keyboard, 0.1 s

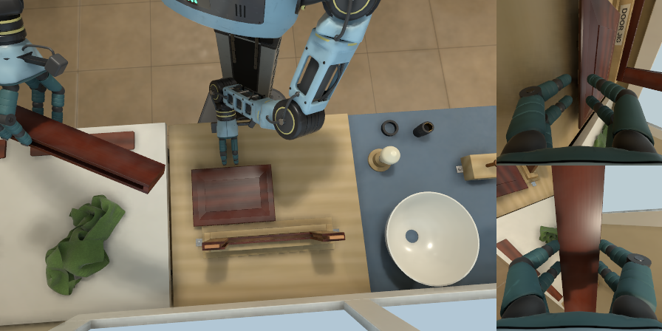R -345 497 157, -10 73 -67, -25 -67 -70, 50, tips 19 -33 130, 19 33 131, -19 31 131, -19 -33 131. L -54 1023 209, 6 58 -81, 4 -82 -57, 21, tips 19 18 131, 19 -19 131, -19 -18 131, -19 18 131. Base. Camera 1854, 0 98 18, 100 0 0

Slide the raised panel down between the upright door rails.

R> x15 L> d1 f3 s6
